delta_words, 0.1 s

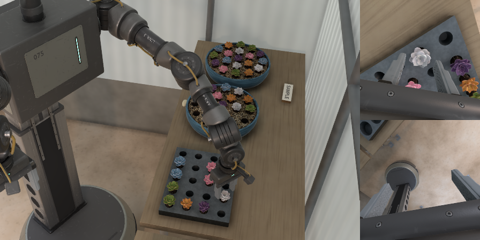R -353 805 588, 0 100 0, -64 0 -77, 110. L 174 1214 939, 0 100 0, -83 0 -55, 52. Base. Camera 1289, 1 69 73, 100 -2 0

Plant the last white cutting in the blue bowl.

R right 0 L down 19 near 1 tipaway 0 close 3 B500500500
